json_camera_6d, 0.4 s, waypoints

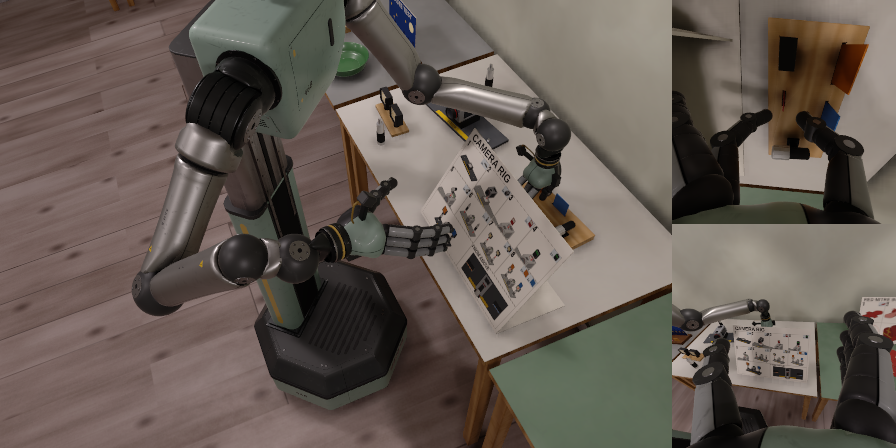R 134 -22 976, 85 -32 41, 52 65 -56, 126, tips 0 -75 145, 23 74 147, 0 74 147, -23 74 147. L 533 -66 1519, 10 61 78, 90 -39 19, 27, tips 0 23 145, 23 -102 129, 0 -21 147, -23 -101 130. Base. Camera 2082, -11 -60 -79
{"right": {"position": [0.134, -0.022, 0.976], "rotation": [0.086, -0.690, -0.718, 0.519, 0.646, -0.559], "gripper": 0.126, "thumb": [0.000, -0.075, 0.145], "index": [0.023, 0.074, 0.147], "middle": [0.000, 0.074, 0.147], "ring": [-0.023, 0.074, 0.147]}, "left": {"position": [0.533, -0.066, 1.519], "rotation": [-0.429, -0.685, 0.589, 0.898, -0.395, 0.195], "gripper": 0.027, "thumb": [0.000, 0.023, 0.145], "index": [0.023, -0.102, 0.129], "middle": [0.000, -0.021, 0.147], "ring": [-0.023, -0.101, 0.130]}, "base": [0.000, 0.000, 0.000]}

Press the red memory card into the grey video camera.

{"right": {"position": [0.134, -0.023, 0.977], "rotation": [0.086, -0.691, -0.717, 0.519, 0.646, -0.560], "gripper": 0.126, "thumb": [0.000, -0.075, 0.145], "index": [0.023, 0.074, 0.147], "middle": [0.000, 0.074, 0.147], "ring": [-0.023, 0.074, 0.147]}, "left": {"position": [0.534, -0.057, 1.531], "rotation": [-0.430, -0.685, 0.589, 0.897, -0.399, 0.190], "gripper": 0.026, "thumb": [0.000, 0.024, 0.145], "index": [0.023, -0.103, 0.129], "middle": [0.000, -0.021, 0.147], "ring": [-0.023, -0.103, 0.129]}, "base": [0.000, 0.000, 0.000]}
